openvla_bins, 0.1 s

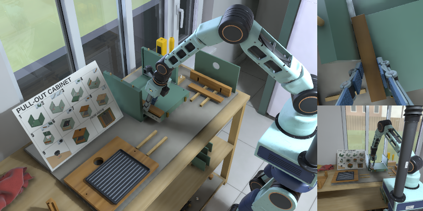R -40 -5 1478, -25 54 80, 63 -53 56, 34. Base. Camera 1119, 0 -73 -68

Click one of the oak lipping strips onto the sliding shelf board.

128 128 128 128 128 128 57 128 128 128
